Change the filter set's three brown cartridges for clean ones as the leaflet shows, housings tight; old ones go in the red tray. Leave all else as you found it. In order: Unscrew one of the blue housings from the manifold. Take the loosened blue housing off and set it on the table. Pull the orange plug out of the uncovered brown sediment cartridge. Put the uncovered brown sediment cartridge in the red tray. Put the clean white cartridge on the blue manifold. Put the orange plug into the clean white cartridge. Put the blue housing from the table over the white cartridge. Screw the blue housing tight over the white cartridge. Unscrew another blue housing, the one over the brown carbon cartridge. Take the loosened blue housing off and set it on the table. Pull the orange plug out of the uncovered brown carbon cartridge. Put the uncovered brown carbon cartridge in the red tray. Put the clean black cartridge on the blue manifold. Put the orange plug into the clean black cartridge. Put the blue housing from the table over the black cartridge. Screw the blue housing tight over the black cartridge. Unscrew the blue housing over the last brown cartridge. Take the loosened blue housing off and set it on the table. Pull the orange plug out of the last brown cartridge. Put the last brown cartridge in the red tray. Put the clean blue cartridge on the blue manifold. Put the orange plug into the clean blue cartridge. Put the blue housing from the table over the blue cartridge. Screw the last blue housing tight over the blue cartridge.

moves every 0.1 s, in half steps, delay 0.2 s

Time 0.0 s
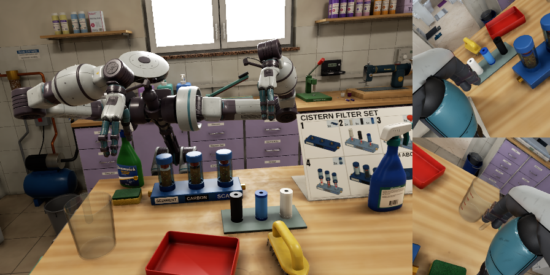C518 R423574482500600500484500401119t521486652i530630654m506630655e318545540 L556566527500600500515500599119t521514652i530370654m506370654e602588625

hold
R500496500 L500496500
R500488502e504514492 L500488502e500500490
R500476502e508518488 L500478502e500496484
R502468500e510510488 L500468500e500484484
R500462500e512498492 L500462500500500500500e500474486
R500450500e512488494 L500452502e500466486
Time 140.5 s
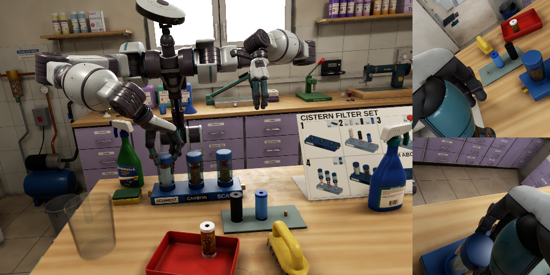C518 R458590484499600500576501565046t512524652i532592655m505589654e356512529 L547557526500600500498500600046t521475653i530409655m506409654e627519635

hold
Rt502500500i500501500m500501500
Rt502499500i500501500m500501500
R498490500t502496500i500504500m500504500
R498472500t506492501i499509500m501510500
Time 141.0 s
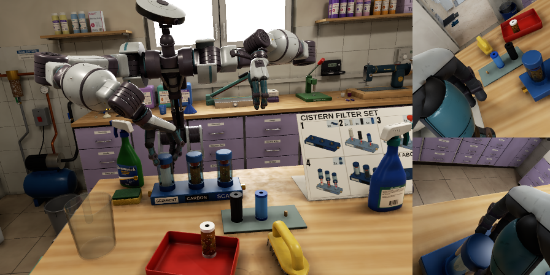C518 R458590484499600500578501563050t511522652i532594655m505591654e355512529 L547557526500600500498500600046t521475653i530409655m506409654e627519635

R502452500500506498500t508491501i498509500m501512500
R506440502500522498500t507495501i498505500m501507500e480462512
R510444502500542500500i499500500m500502500e470452519
R516460502500560500500e462452525
R518482502500570500500t501501500e462454527
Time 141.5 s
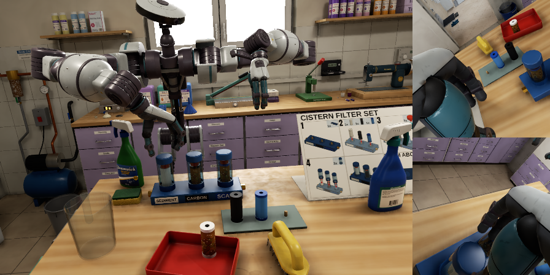C518 R459580484500600500584500554070t520513653i530603655m506603655e352508531 L547557526500600500498500600046t521475653i530409655m506409654e627519635

R518490500500574500500e468440529
R518494500500574498500e484424526
R518496502500572498500
R520496502498568498500
R518498502498562500500e554370525 Le502500500
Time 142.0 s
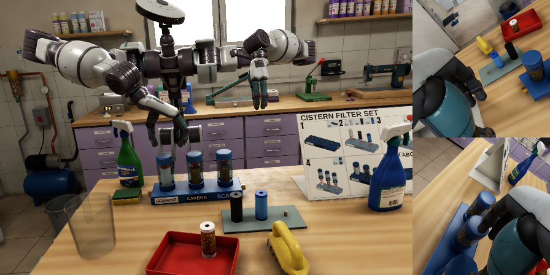C518 R464575484499600501600501492068t521514653i530602655m506602655e345492537 L547557526500600500498500600046t521475653i530409655m506409654e627519635

R516500502498556500500e591350530
R512500500498548500500e613354534
R508500500498536500500e611380534
R506500498498528502500e603410530
R502500500498524502500e588432526
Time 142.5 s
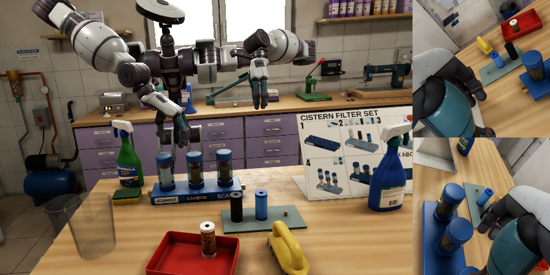C518 R468575484500600501583500445068t521514653i530602655m506602655e362459544 L547557526500600500498500600046t521475653i530409655m506409654e627519635

R502500500498524502500e562456519
R504500500498524500500e532478509
R508504500500530502500
R514500498500546502500e462544475
R516500498500562500500e445572459
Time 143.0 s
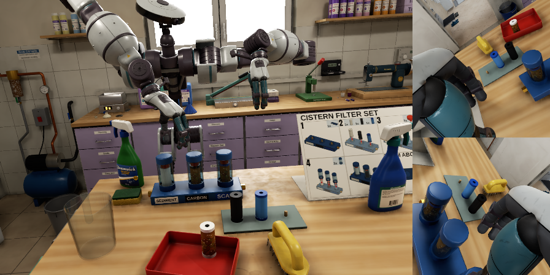C518 R469575484500600500569500427068t521514653i530602655m506602655e380444549 L547557526500600500498500600046t521475653i530409655m506409654e627519635

R516502498498570500500e465580453
R520498498498572500500e497568456
R522504502498574502500e539542463
R522502502498576502500e572520473
R524500504500576502500e569532469
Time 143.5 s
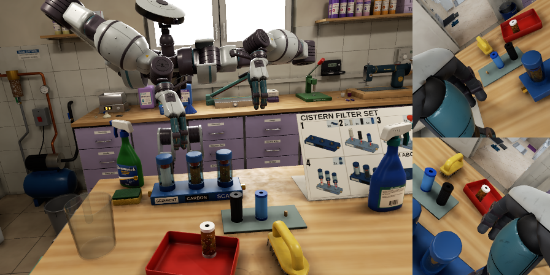C518 R473575484501600501517500401068t521514653i530602655m506602655e373459540 L547557526500600500498500600046t521475653i530409655m506409654e627519635

R522506504500576502500e555568455
R520502500500574504500e551586453
R518508502502574504500e565570463
R518502500502576502500e582534481
R522506506502576502500
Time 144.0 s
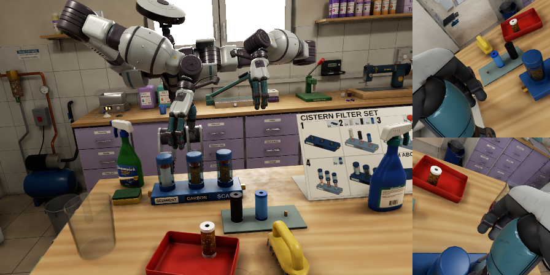C518 R479575484501600499444500417068t521514653i530602655m506602655e390475529 L547557525500600500498500600046t521475653i530409655m506409654e627518635

R524502506502574504500e584524491
R522500504502570504500e582512499
R512504502502544502500e554504501
R504502500502516502500
hold
